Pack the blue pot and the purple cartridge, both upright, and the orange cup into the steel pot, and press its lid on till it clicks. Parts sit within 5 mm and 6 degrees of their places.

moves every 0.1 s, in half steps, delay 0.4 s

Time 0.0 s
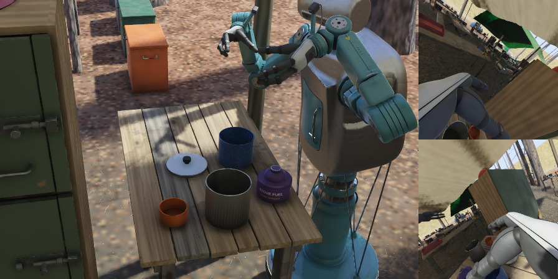C532 R532673662539529413411488456096t515488623i521606624m504606625e559729735 L536635547404525514508478597096t515512623i521394624m504394625e609651508

hold
B501504505
B502516517
B504531532
B505545545
B505554554
B505557558
B505554556
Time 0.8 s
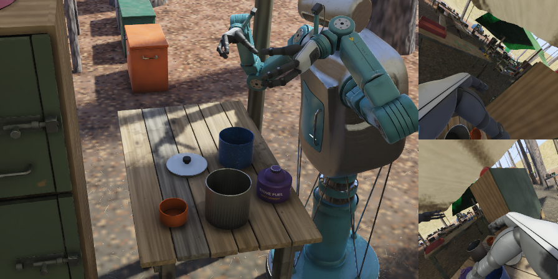C532 R531673656542529414412488453096t515488623i521606624m504606625e558729731 L539635540404525510505479598096t515512623i521394624m504394625e612651505

B505546548
B504535537
B502521522
hold
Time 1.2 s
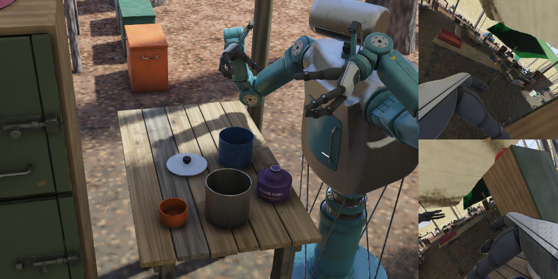C532 R533673615555529422421488439096t515488623i521606624m504606625e547729697 L560635502403525495489478597096t515512623i521394624m504394625e636651482

hold
hold
hold
hold
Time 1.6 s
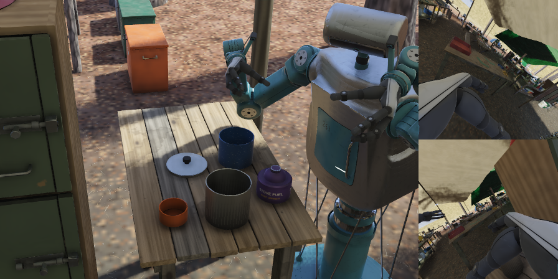C532 R537673591563529428428488432096t515488623i521606624m504606625e542729670 L575635482404525486480478595096t515512623i521394624m504394625e656651467

hold
hold
hold
hold
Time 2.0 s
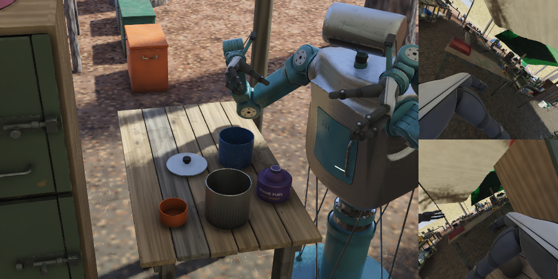C532 R537673593562529427427488432096t515488623i521606624m504606625e542729671 L574635484404525486480478596096t515512623i521394624m504394625e655651467

R502492501e503484520 L502492501e515484507
R502476501e507460540 L503476502e532460514
R503460502499500502500e509436550 L505458504499500502500e541438522
R503450502e507426546 L505448504e542428524
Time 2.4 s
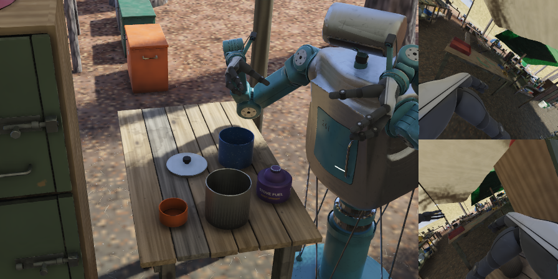C532 R537673593562529427427488432096t515488623i521606624m504606625e542729671 L574635484404525486480478596096t515512623i521394624m504394625e656651467

R502446501e502424540 L502446501e536428525
R498452499e504434528 L500454500e529436522
R498460499e507442520 L498460499e524442518
R500462500e509446517 L498462499e522444517
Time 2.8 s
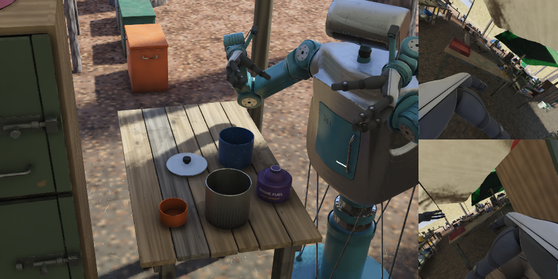C532 R537667593562529427427487432096t515488623i521606624m504606625e543721677 L575629484404524485480479596096t515512623i521394624m504394625e661644470

R500462500e508444519 L498462499e523440520
R498464499e510444520 L498466499e524438521
R497478498501500498500e515452519 L497476498e523442520
R496492499e512470517 L497492498501500498500e516462515
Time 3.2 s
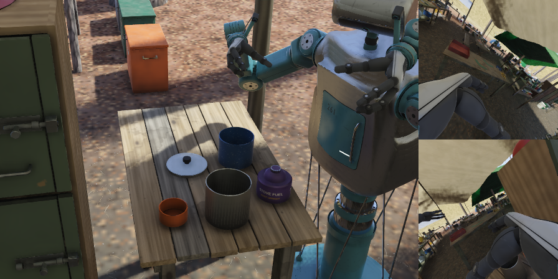C532 R537656593562529428428487432096t515488623i521606624m504606625e544704685 L575618484404525486480479596096t515512623i521394624m504394625e668627476

Le508486509
hold
hold
L502496501
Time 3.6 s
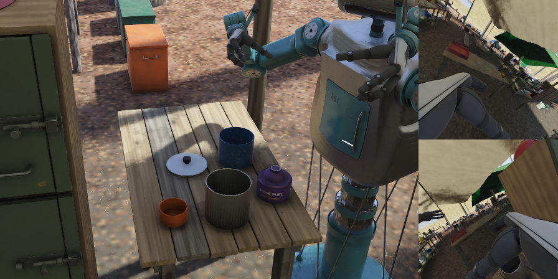C532 R537651593563529428427488432096t515488623i521606624m504606625e546695688 L574613484404525485480479596096t515512623i521394624m504394625e672617479

R499502504500504500500 L507504500498504499500t500497501i500503501m500504500
R492512517503510500500 L520524497496512492500t500491501i500509501m500509500
R484524531506518499500 L533548493495524484500t500488501i500511501m500512500
R476534545508528499500 L544572486493536480500t500488500i500512500m500512500
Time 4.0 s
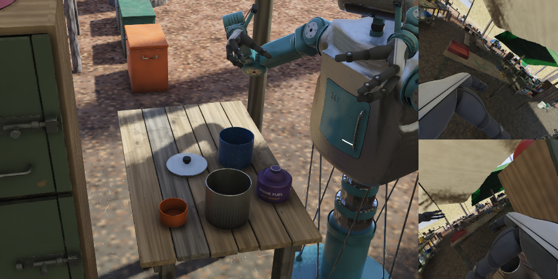C532 R536651593563529428427488432096t515488623i521606624m504606625e547694689 L574613483404525486480478596096t515512623i521394624m504394625e673615480

R470540552510534497500 L539590482491546478500t500489500i500511500m500512500
R469542554510536497500 L519602485489552481500t500488500i500511500m500512500
R467544556511536496500 L496604499488556486500t500487500i500511500m500512500e477694510
R467544556511534496500 L474596521486558492500t500488500i500511500m500512500e484644528
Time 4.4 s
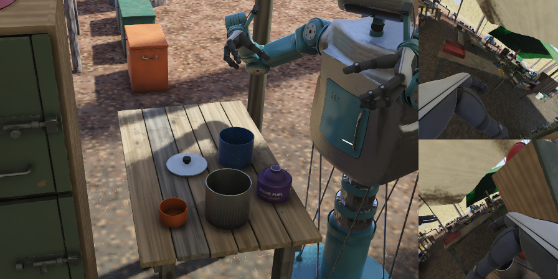C532 R533655599553531421419490442096t515488623i521606624m504606625e554695696 L580623483406534500494483598078t515500624i521407626m504406625e678635473

R469542557510534497500 L458584541484558498500t500490500i500512500m500512500
R467544556511536499500 L445568559483556502500t500491500i500506500m500505500
R469544554511536499500 L440554572482552507500t500498500i500506500m500505500
R469544554511534496500 L438540581480550510500t500497500i500503500
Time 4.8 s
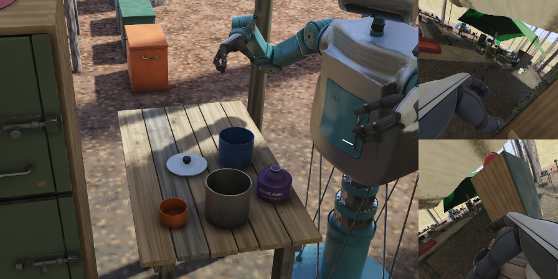C532 R526664609534535413408496462096t515488623i521606624m504606625e565698701 L582642483415544529527489596052t515487625i521420626m504420625e675669472

R469542554510534497500 L438530584481546511500t500497499i500504499
R468542551510534497500 L435524581484544511500t500499500i500501500
R469542550511534499500 L432520579485542509500t500499500e439478474
R469542550512536497500 L430518578487538510500i500499500
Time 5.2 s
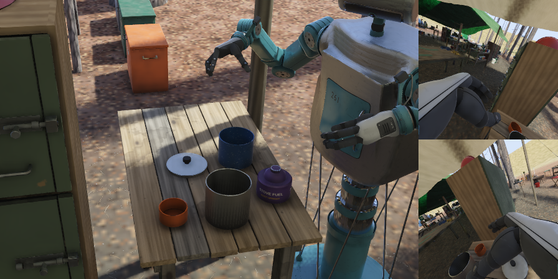C532 R518674622510542410401500489096t515488623i521606624m504606625e580703703 L569656499432548556566504575033t515478625i521430626m504430625e672683476

R468542551511536496500 L430518585487536510500
R467542553510536497500 L433518590485536509500
R469544554510536497500 L437516593484534508500
R470544552510536497500 L441516593485532506500
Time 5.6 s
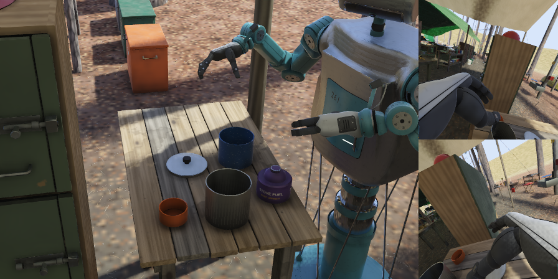C532 R511682632491548413401501511096t515488623i521606624m504606625e587706702 L558661515447550568583515554031t515476624i521431626m504431625e665679472

R468544551510534497500 L446516597484532505500
R468542548511534499500 L452518599481530505500
R469540547510534497500 L456520600481528505500
R476532537508528496500 L460526601481528505500
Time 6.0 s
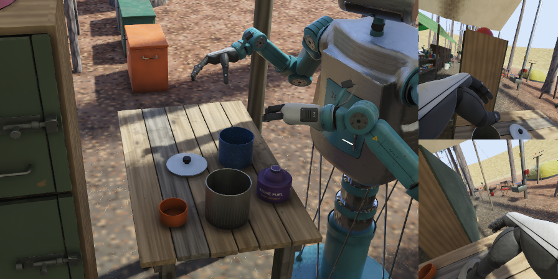C532 R504692643470555422407502537096t515488623i521606624m504606625e593709700 L545665534462554575592525529031t515476624i521431625m504431625e641687474

R483522525507518498500 L466528603481528505500
R490510513 L471532604478526506500
L476536603475524506500
R500500500500502500500 L480542601472524506500
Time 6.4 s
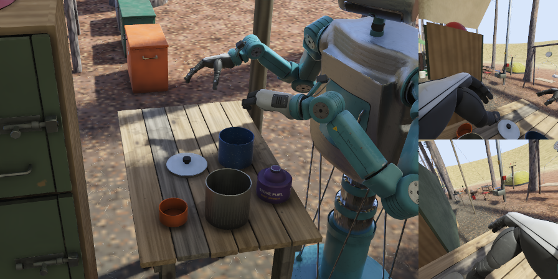C532 R497701654453560435419501559096t515488623i521606624m504606625e596713695 L536669556476563574595531504031t515476624i521431625m504431625e619689482

L485548599471526505500
L489554597471526505500
L492560592470524507500
L496568588466524509500
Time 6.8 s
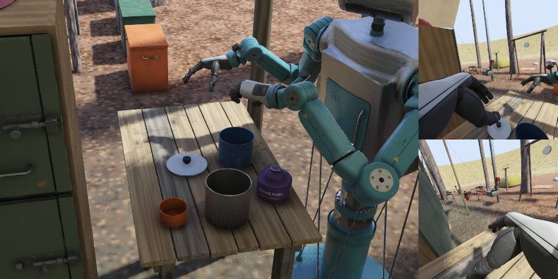C532 R495703657450562439422500563096t515488623i521606624m504606625e595714693 L531677577487574566592533480031t515476624i521431625m504431625e603689493

L498576582461524508500
L501584574460522510500
L503590565459522511500e466474554
L504588551463520509500e465454539
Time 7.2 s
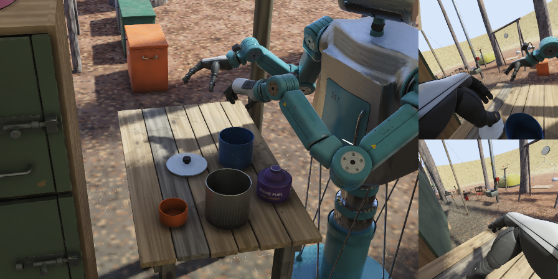C532 R495703657450562440423500564096t515488623i521606624m504606625e595714693 L529690597495587549585530456031t515476624i521431625m504431625e591686506

L500582536471516508500e474460533
L501568521481510505500e489490527
L501554511489504504500e500510520
L501546506496502502500
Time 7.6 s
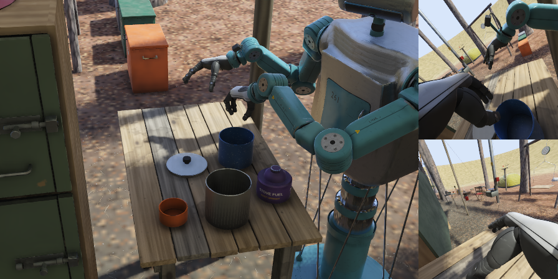C532 R495703657450562440423500564096t515488623i521606624m504606625e595714693 L529708611494597522574519435031t515476624i521431625m504431625e583683520

L500538503
L502522501
hold
hold
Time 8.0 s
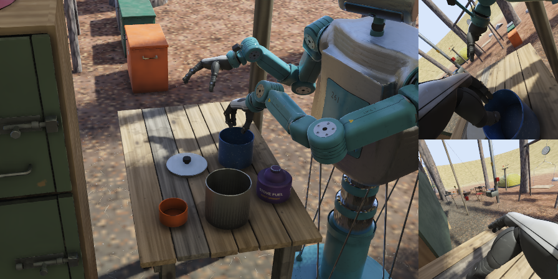C532 R495703657450562440423500564096t515488623i521606624m504606625e595714693 L529722615491599510569513429031t515476624i521431625m504431625e579679526

L500504500
L497520500498498499500
L497540500497498500500
L499552502
L500556500
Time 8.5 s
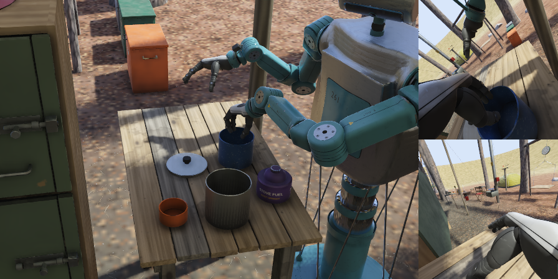C532 R495703657450562440423500564096t515488623i521606624m504606625e595714693 L529726615491599510568513428031t515476624i521431625m504431625e580681526

L500550500
L500544500
L500526500
hold
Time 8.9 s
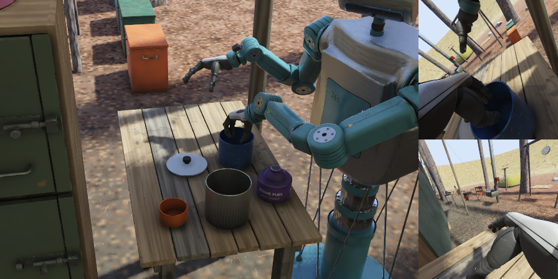C532 R495703657450562440423500564096t515488623i521606624m504606625e595714693 L529733615491599509569512429031t515476624i521431625m504431625e582685528

hold
L500500500t500503500i500497500m500497500
Lt500508500i500491500m500491500
Lt500513500i500486500m500486500
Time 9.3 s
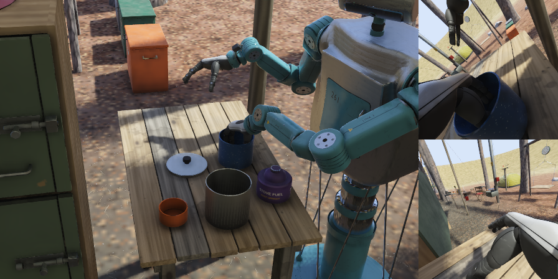C532 R495703657450562440423500564096t515488623i521606624m504606625e595714693 L529742615491599509569513429031t515476624i521431625m504431625e584689530

Lt500518500i500484500m500484500
Lt500525499i500483500m500478500
Lt501531497i500484500m500473499
Lt501530495i500490500m499470497
Lt503527494m499468495
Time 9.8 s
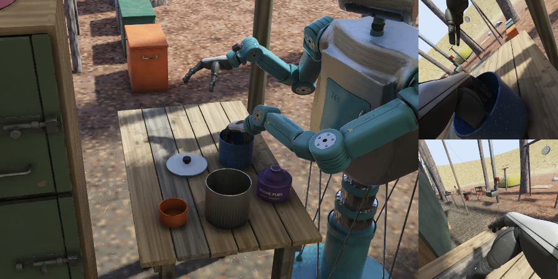C532 R495703657450562439423500564096t515488623i521606624m504606625e595714693 L529742615491599509569513429044t515482625i521422625m504424625e584689530

Lt503525493m498467493
L499496502t505527492m498468491
L500476500t505528491m498469490
L500454500t506529490m498468489
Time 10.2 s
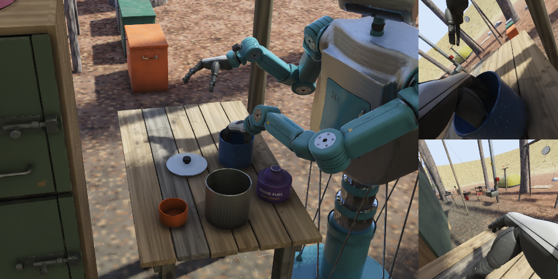C532 R495703657450562440423500564096t515488623i521606624m504606625e595714693 L529742615491599509569512429074t513498626i521402626m505417628e584689530

L500446500t507531490m497466488e487470487
L500452500t507534488m497468488
L500470500t508537487
Lt508536488m497470488
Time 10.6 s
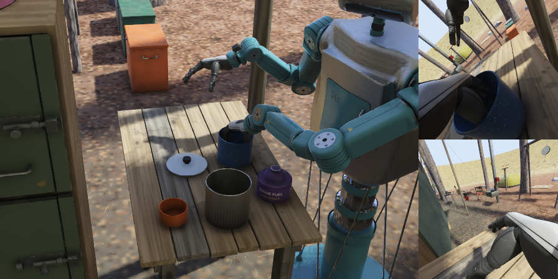C532 R495703657450562439423500564096t515488623i521606624m504606625e595714693 L529740615491599509569512429077t512498626i521401626m505410628e583688529

Lt508535488m497472489
Lt508531489
Lt508528490
Lt507526491m496469490
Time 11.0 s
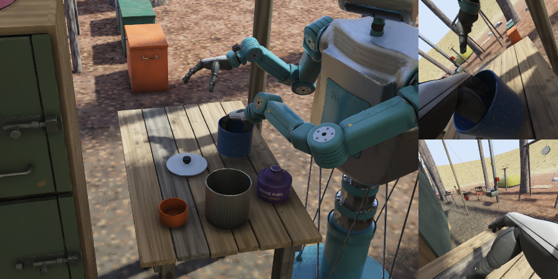C532 R495703657450562439423500564096t515488623i521606624m504606625e595714693 L529731615491599509569513429076t514494627i521401626m504405627e581684528

Lt507524491m496467490
Lt506523492m496466491
Lt505523493m496465491
Lt504522493i500498499m496464490
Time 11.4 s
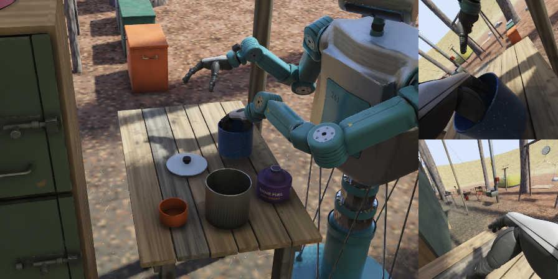C532 R495703657450562439423500564096t515488623i521606624m504606625e595714693 L529731615491599509569513429078t518498626i521401626m505408625e581684528

L500496497t503521494m496463490
L499480479502500501500t500520494
L496462456t497522495m496463490
L493444434502500501500t497523494m496463489
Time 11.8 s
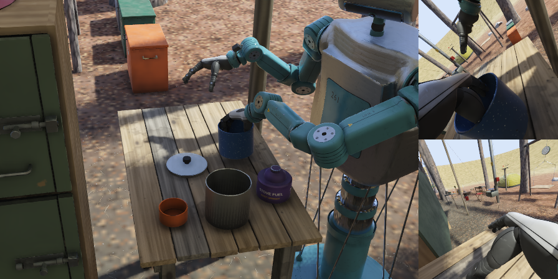C532 R495703657450562439423500564096t515488623i521606624m504606625e595714693 L529731615491599509569513429075t521495626i521402626m504409625e581684528

L491432420t495523494m496463489
L490426414502500501500t500524493
L490426414500500503500t498526493m496463488
L491432410500500503500i501498500e522454429
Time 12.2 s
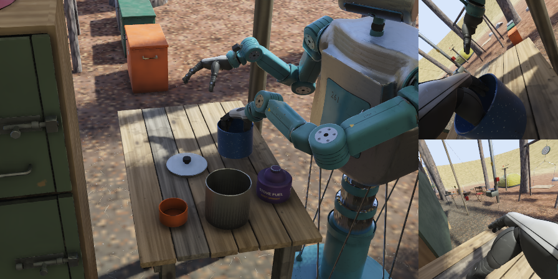C532 R495703657450562439423500564096t515488623i521606624m504606625e595714693 L528727611490599510569514429074t520493626i521401625m504407626e581682523

L490442404500500503500t502526493m497464488e529458429
L489462396502500501500t498525493m498464488
L487480392503502502500m498463488
L488494387t503526494
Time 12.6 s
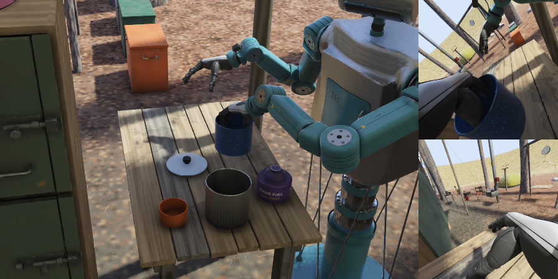C532 R495703657450562439423500564096t515488623i521606624m504606625e595714693 L526712593489599511569515429074t515492625i521401625m503405626e584674508

L486498386500500503500
L488500387
L489500393500500503500m498463488
L491508417i501499500
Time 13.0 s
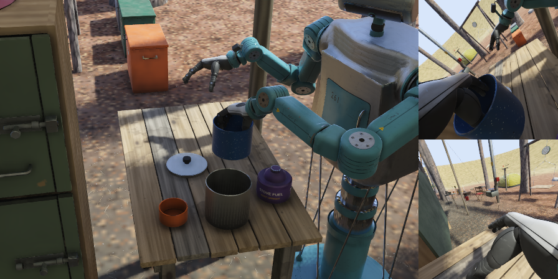C532 R495703657450562439423500564096t515488623i521606624m504606625e595714693 L524704572487598512568518429075t513492625i521401625m503404626e592668494

L493516447t501526493m499463488
L497512475500498500500t497525493
Lt502526493
Lt502526494m498463488
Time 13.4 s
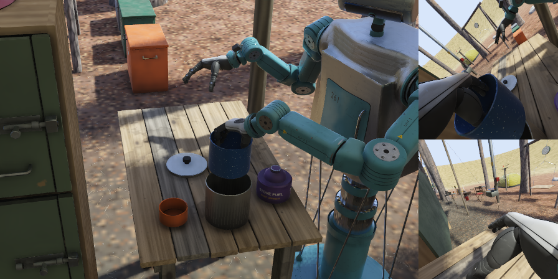C532 R495703657450562439423500564096t515488623i521606624m504606625e595714693 L521704549485598513567519429075t515493626i521401625m504405626e602669484

Lt498526494i500499500
Lt503526494
Lt503526493i499499500
Li499500500
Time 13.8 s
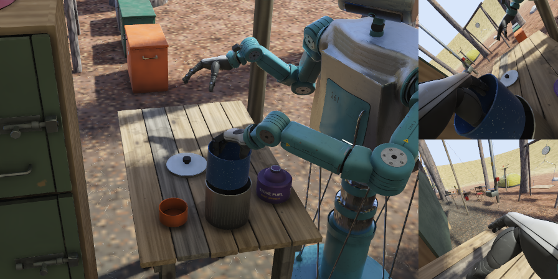C532 R495703657450562440423500564096t515488623i521606624m504606625e595714693 L520706541485598513568520429074t514492625i522401626m504404626e604670482

Lt503528493
Lt502529493m497464487
L502500501498500499500t502529494i500501500
L503502500496500495500t503530494m497465488
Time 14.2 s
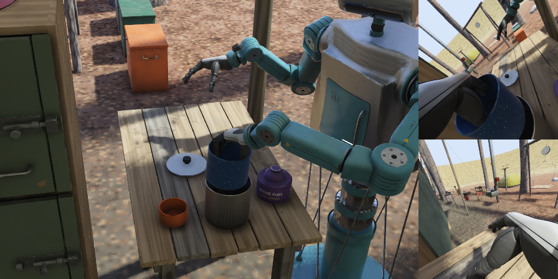C532 R495703657450562440423500564096t515488623i521606624m504606625e595714693 L520706541485598513568520429073t514490626i522400626m504403627e604670482

L503508500495500491500
L503514500495500491500
L503524502498500493500t503530493e494496505
L502534501m497467488
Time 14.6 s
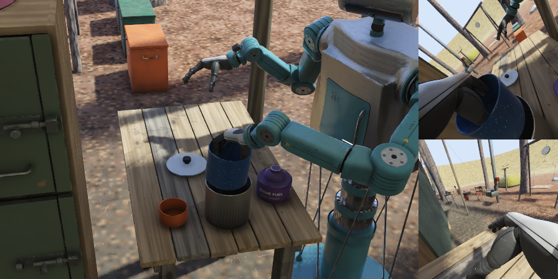C532 R495703657450562440423500564096t515488623i521606624m504606625e595714693 L520706541485598512568519429070t515487626i521401626m504403627e604670482

L500548500500500500500
L500564500
L500572500
L500576500m498468488
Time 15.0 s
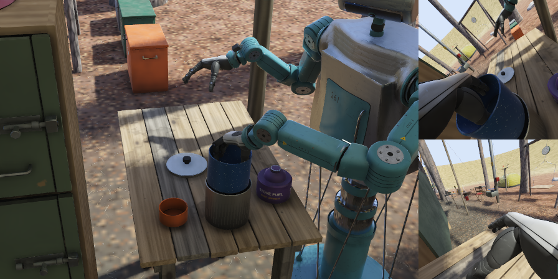C532 R495703657450562439423500564096t515488623i521606624m504606625e595714693 L521709541491599509569513429070t515487626i521401626m504402627e603669483

L502574501
L500568500
L500554500
L500538500
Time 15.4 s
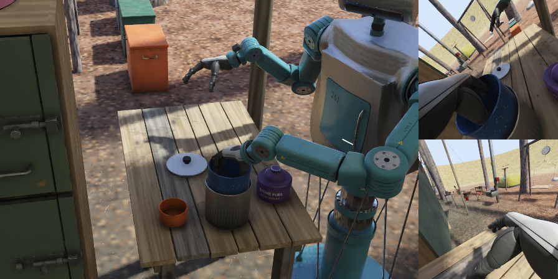C532 R495703657450562440423500564096t515488623i521606624m504606625e595714693 L521722541491599509569513429068t515485625i521401626m504403627e603675485

L500520500
L500508500
Lm498468489
Lt502532494
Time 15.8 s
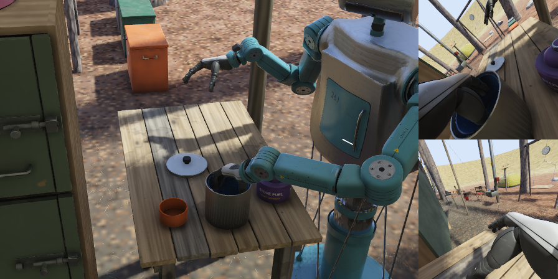C532 R495703657450562440423500564096t515488623i521606624m504606625e595714693 L521736541491599509569513429068t515485625i521401626m504403626e604682488

Lt502530495i500499500m499472491
L500502500t500513498i500505500m500497498
L498502503t500505499i500511500m500507499
L495502506t500503498m499510499
L495506506t501500499i500509499m499511499
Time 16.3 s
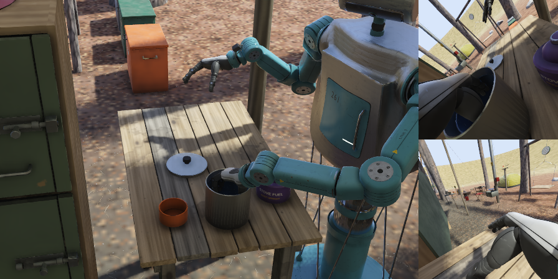C532 R495703657450562440423500564096t515488623i521606624m504606625e595714693 L521739541492599509569512429068t515485626i521401626m504403626e604683489

L496506505t501495500i500510500m500512500
L500506503500500500500t501492500i500511500m500512500
Lt501491500i500512500m500507500
L500500500t500498500i500511500m500506500
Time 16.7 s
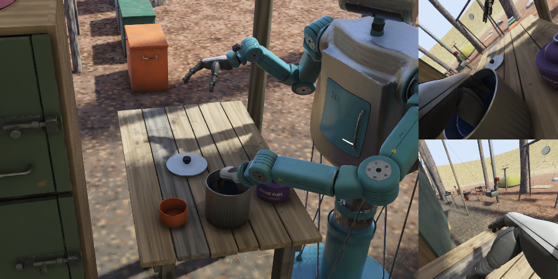C532 R495703657450562440423500564096t515488623i521606624m504606625e595714693 L520738542491599509569512429058t514487624i521411626m504416626e603683489

L500486500t500497500i500506500m500503500
L500468500t499500500i500501500m500501500e497478490
L498446499t501485497i500509498m500505498e497468485
L500428500t500498500i500501500m500501500e496462482
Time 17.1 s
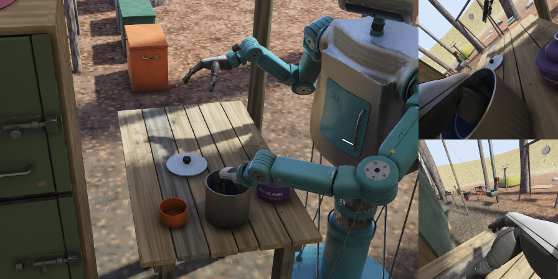C532 R495703657450562439423500564096t515488623i521606624m504606625e595714693 L520739543492599509569512429037t515479624i521426626m504428625e603684490

L500418500t501493499i500505499m500502500
L500416500t500505501i500497501m500498501
L500430500
L500450500
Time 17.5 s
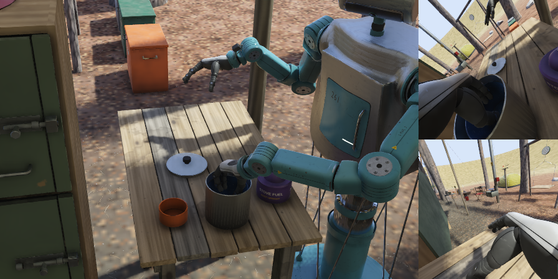C532 R495703657450562439423500564096t515488623i521606624m504606625e595714693 L519731543491599509569513429024t515472623i521434625m504433624e602680488

L500470500
hold
hold
hold
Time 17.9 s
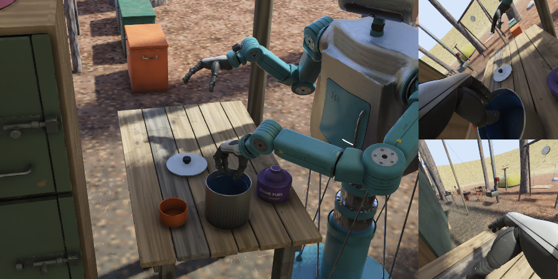C532 R495703657450562439423500564096t515488623i521606624m504606625e595714693 L520715543491599509569512429028t516475624i521432626m504431625e601672485

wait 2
L500500500t500502500i500497500m500501499
Lt499510502i499488502m500511492
Lt500522502i497475501m501519477
Lt500529499i495470498m502522460
Lt500526497i495477496m501513462
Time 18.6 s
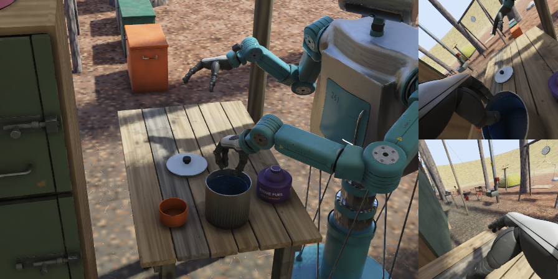C532 R495703657450562439423500564096t515488623i521606624m504606625e595714693 L520713543491599509569513429030t515476624i521431626m504431625e601671485

Lt500516497i498488497m501505479
Li499496499m501502493
Lm500500495
hold
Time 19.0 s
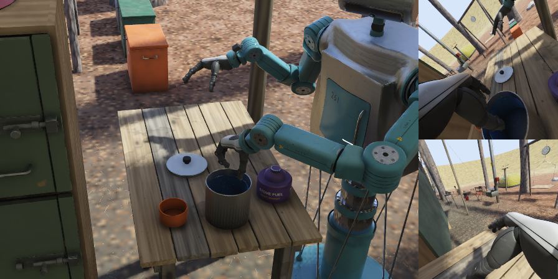C532 R495703657450562439423500564096t515488623i521606624m504606625e595714693 L520713543491599509569513429052t515496626i518406627m505452600e601671485

L514504511498500499500t500495501i500505501
L536508528497500498500t500489501i500511501
L562510545497500498500t500486501i500515500
L581508559496500495500t500488497i500514493
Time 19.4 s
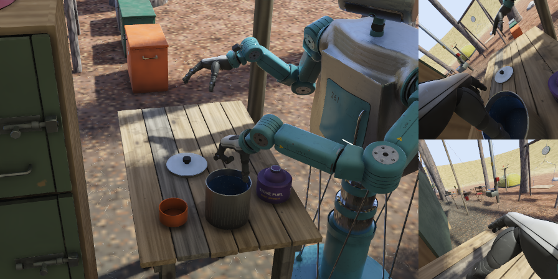C532 R495703657450562439423500564096t515488623i521606624m504606625e595714693 L520713543491599509569513429071t515512623i515395624m506457577e601671485

L590506567495500494500t500489491i500513485e512496491
L593504569495500494500t501487483i501511484e505496496
L592508568495500494500i500503493
L588516565493500492500i500503497
